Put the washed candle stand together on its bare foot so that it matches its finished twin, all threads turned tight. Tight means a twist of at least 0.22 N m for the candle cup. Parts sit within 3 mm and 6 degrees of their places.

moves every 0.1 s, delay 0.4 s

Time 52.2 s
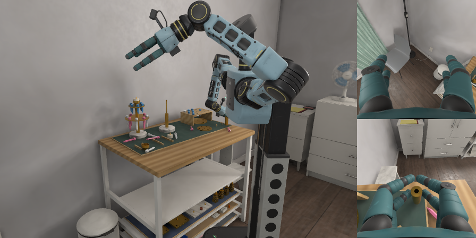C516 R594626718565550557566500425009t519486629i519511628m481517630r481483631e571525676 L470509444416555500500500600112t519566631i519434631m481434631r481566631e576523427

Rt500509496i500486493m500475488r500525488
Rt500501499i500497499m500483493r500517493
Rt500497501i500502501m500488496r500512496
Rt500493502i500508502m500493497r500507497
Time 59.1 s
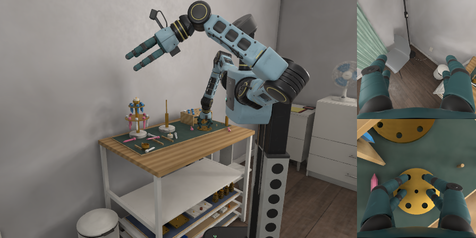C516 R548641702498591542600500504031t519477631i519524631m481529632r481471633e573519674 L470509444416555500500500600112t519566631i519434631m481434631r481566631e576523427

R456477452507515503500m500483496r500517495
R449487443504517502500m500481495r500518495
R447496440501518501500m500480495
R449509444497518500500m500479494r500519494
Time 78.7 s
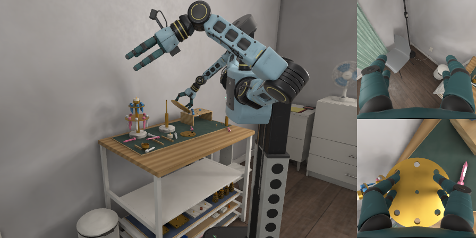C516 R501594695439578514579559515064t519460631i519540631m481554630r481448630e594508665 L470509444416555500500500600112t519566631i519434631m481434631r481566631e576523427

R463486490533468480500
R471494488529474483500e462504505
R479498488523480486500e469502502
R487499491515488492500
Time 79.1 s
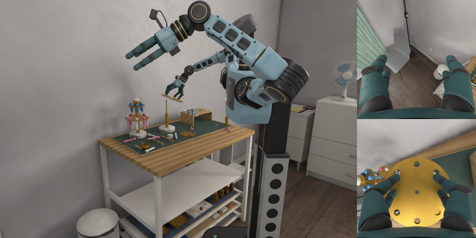C516 R483582696449584517570530565064t519460631i519540631m481554630r481448630e584512670 L470509444416555500500500600112t519566631i519434631m481434631r481566631e576523427

R494500495508494496500
hold
hold
hold
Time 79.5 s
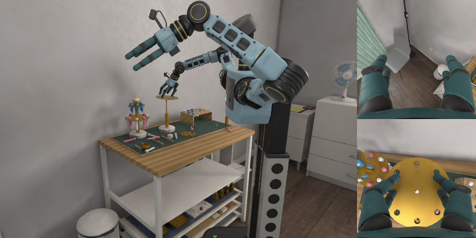C516 R476581693457586527558503582064t519460631i519540631m481554630r481448630e573512671 L470509444416555500500500600112t519566631i519434631m481434631r481566631e576524427

hold
hold
hold
hold
hold
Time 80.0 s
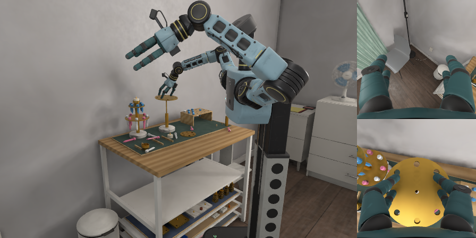C516 R475581693457586529556501583064t519460631i519540631m481554630r481447630e572512671 L470509444416555500500500600112t519566631i519434631m481434631r481566631e576524427

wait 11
R501503500499500497500
R501507500498500495500
R501511500
R501511499498500497500
R502508499
hold
hold
hold
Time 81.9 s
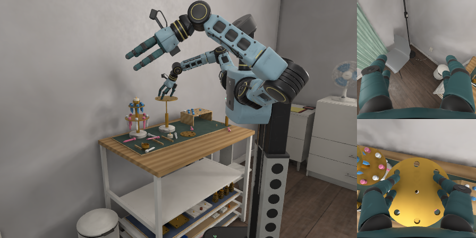C516 R475584693461588527556499583064t519460631i519540631m481554630r481447630e570514672 L470509444416555500500500600112t519566631i519434631m481434631r481566631e576524427

hold
R501506500
R501515500
R501530500
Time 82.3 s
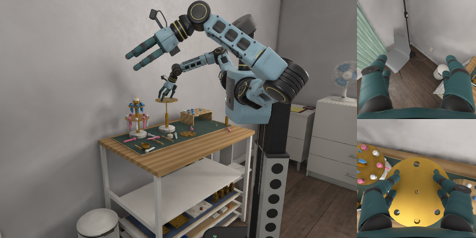C516 R475586692461588526556500583064t519460631i519540631m481554630r481447630e570514672 L470509444416555500500500600112t519566631i519434631m481434631r481566631e576524427

R502542499
R502557500
R499564502
R501547502500499500500
R503531499
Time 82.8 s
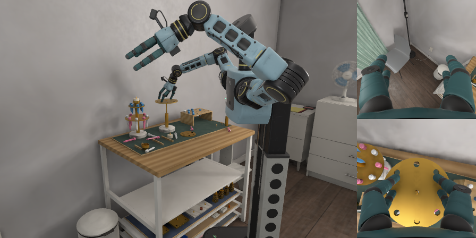C516 R475588692460588527556500583064t519460631i519540631m481554630r481447630e569516673 L471509443416554501500499600112t519566631i519434631m481434631r481566631e576523427

R504516499
hold
hold
hold
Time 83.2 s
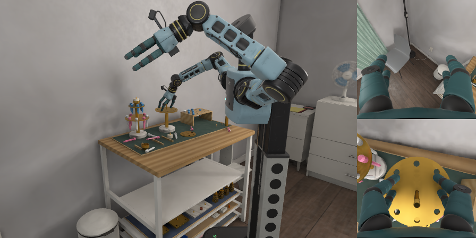C516 R475608693462589526556500583064t519460631i519540631m481553630r481447630e565524675 L470509444416555500500500600112t519566631i519434631m481434631r481566631e576524427

hold
hold
hold
Rt500488500i500512500m500456497r500544497
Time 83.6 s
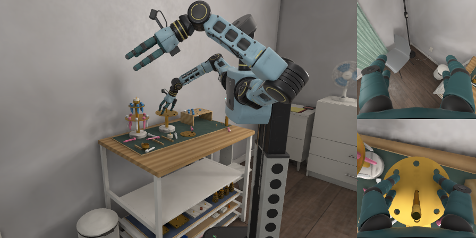C516 R476610692461588526556500583064t519460631i519540631m481553630r481447630e565525675 L470509444416555500500500600112t519566631i519434631m481434631r481566631e576524427

Rt500476500i500524500m500467505r500533505
Rt500476500i500521501m500472507r500529507
R501500500i500517499m500476507r500525507
Ri500508499m500479505r500522505
Rm500482504r500518504
Rm500485503r500515503
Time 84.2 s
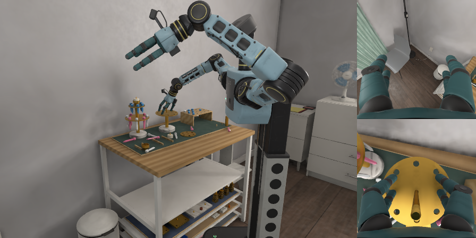C516 R476609692461588526556500583094t519444632i519554632m481553633r481447633e565525675 L470509444416555500500500600112t519566631i519434631m481434631r481566631e576524427

Rm500487502r500512502
Rm500490501r500509501
Rm500493500r500506500
Rm500496500r500503500
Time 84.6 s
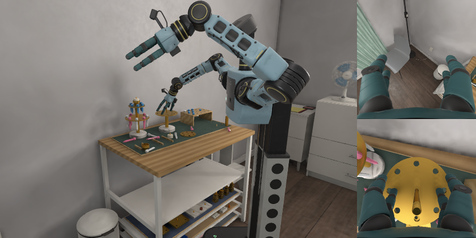C516 R476609692461588526555500583112t519434631i519566631m481552637r481448637e565525675 L471509443416555500500500600112t519566631i519434631m481434631r481566631e576523427

Rm500499499r500501499
Rm500502499r500498499
R501502501m500504498r500495498
R501497501m500507498r500493498
R501492501m500509497r500491497
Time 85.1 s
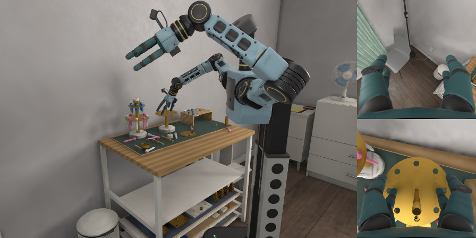C516 R476609692461588526555500583112t519434631i519566631m481553636r481447636e565525675 L471509444416555500500500600112t519566631i519434631m481434631r481566631e576523427

R501485500m500509497r500491497
R505480499501502500500t500508499i500491500m500498497r500501497
R516479496502505499500t500512499i500488500m500492498r500507498
R529482494503509497500i500488500m500491499r500509499
R544488493505514496500t500511500i500489500m500490500r500510500
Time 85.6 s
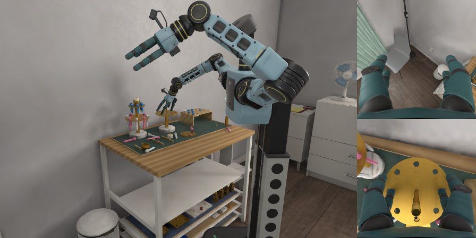C516 R475607693461588526555500583112t519434631i519566631m481560633r481439633e565524675 L470509444416555500500500600112t519566631i519434631m481434631r481566631e576523427

R555495495506519495500t500513501i500489500m500489500r500511500
R563501499507523495500t500513501i500489500m500489500r500511500
R566505504507525495500t500512500i500489500m500489500r500511500
R567508510507527496500t500510500i500489500m500489500r500511500
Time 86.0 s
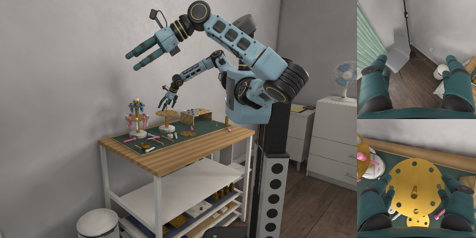C516 R480602691464588530560497580093t519445631i519555631m481553631r481446631e568515672 L470509444416555500500500600112t519566631i519434631m481434631r481566631e576524427

R566510515506528497500t500511500i500489500m500489500r500511500e508482488
R566512519506528498500t500510500i500488500m500489500r500511500
R565513520507528499500t500505500i500490500m500495500r500505500
R565514521507528499500t500504500i500495500m500495500r500505500
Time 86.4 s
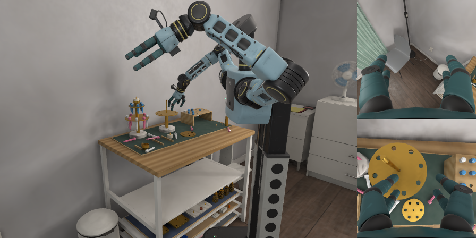C516 R499602691476587543576489564066t519460632i519543631m481541631r481458632e573506667 L470509444416555500500500600112t519566631i519434631m481434631r481566631e576523427

R564515520508528500500t500503499i500498499m500497499r500503499
R564516520508527500500t500507498i500493498m500491498r500509498
R564516519508527501500t500500499i500498500m500498500r500503500
R565516518508526501500t500499500r500501500
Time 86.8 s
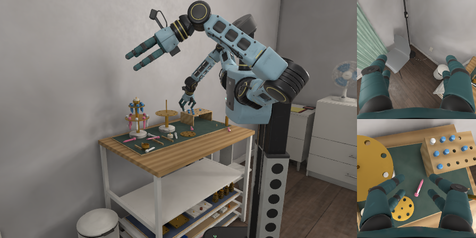C516 R519606697492584554591485538044t519470632i519530631m481531631r481468632e575502665 L470509444416555500500500600112t519566631i519434631m481434631r481566631e576523427

R565515517509526501500t500497501i500502501
R566515516510525502500
R566514516510525502500
R567513515510525503500
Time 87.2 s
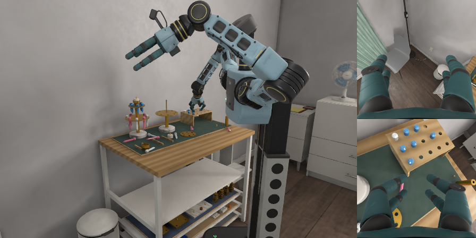C516 R539610703508580560598484509036t519474630i519526631m481526631r481473631e577503665 L470509444416555500500500600112t519566631i519434631m481434631r481566631e576523427

R567512514510524503500
R567511514511524503500
R565510512511522504500
R559509511510520504500
